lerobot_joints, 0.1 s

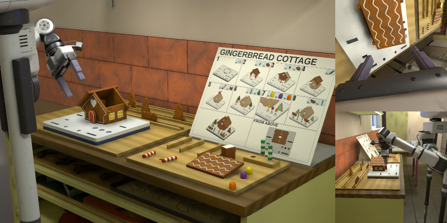R joints -88 80 67 116 51 99 -28, 570 101 1000, -11 -63 -77, -14 -75 64, 90. Torso joints 587. Base. Camera -681 -1102 1360, 80 54 -26, 55 -83 -2
{"j1.pos": -87.5, "j2.pos": 80.1, "j3.pos": 66.9, "j4.pos": 115.8, "j5.pos": 50.6, "j6.pos": 99.3, "j7.pos": -28.0, "grip.pos": 82, "t1.pos": 586.9, "forward.pos": 0.0, "left.pos": 0.0, "turn_left.pos": 0.0}

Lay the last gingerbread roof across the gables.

{"j1.pos": -94.4, "j2.pos": 77.4, "j3.pos": 67.2, "j4.pos": 123.6, "j5.pos": 49.6, "j6.pos": 99.8, "j7.pos": -29.0, "grip.pos": 82, "t1.pos": 586.9, "forward.pos": -0.1, "left.pos": -0.1, "turn_left.pos": 0.0}
